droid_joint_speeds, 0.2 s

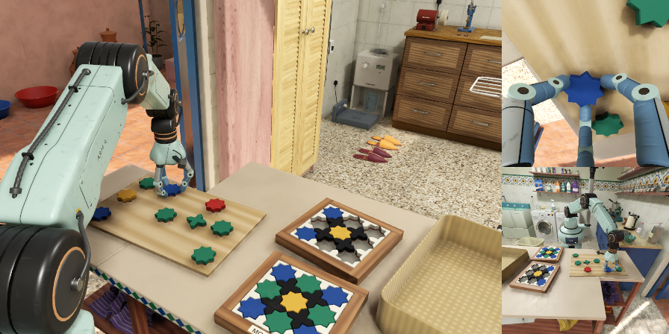R joints -22 57 61 -3 56 -96, 589 246 29, 0 0 -100, -49 87 0, 45, tips 0 -31 147, 26 15 148, -27 16 147. Torso joints 285. Base. Camera -229 -378 641, 80 37 -48, 42 -91 0

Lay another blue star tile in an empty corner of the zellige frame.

[0.00, 0.00, 0.00, 0.00, 0.00, 0.00, 0.79, 0.000, -0.012, -0.006, 0.004, 0.003, -0.011, -0.002, 0.002, -0.011, 0.000, 0.000, 0.000, 0.00]
